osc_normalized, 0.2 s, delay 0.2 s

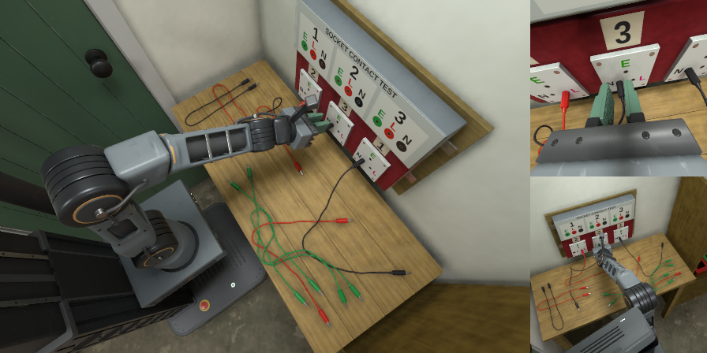R 590 -16 946, 90 -14 -42, -12 -99 7, 19. Base. Camera 294 -270 1541, 15 33 -93, 82 -56 -7

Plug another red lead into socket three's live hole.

[-0.117, 0.146, -0.009, 0.038, -0.026, -0.320, 0.61, 0.000, 0.000, 0.000]
